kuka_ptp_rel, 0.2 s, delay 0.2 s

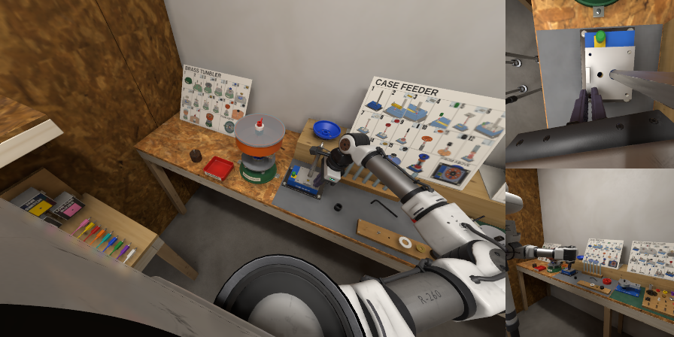R joints 63 85 -96 101 95 -78 -59, 729 -49 74, -3 23 -97, 99 12 0, 8. Torso joints 661. Base. Camera 241 29 667, 60 24 -77, 37 -93 0

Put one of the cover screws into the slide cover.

PTP_REL {A1 -0.03, A2 -0.09, A3 -0.07, A4 -0.07, A5 -0.09, A6 0.05, A7 -0.03}
GRIP(5.9)
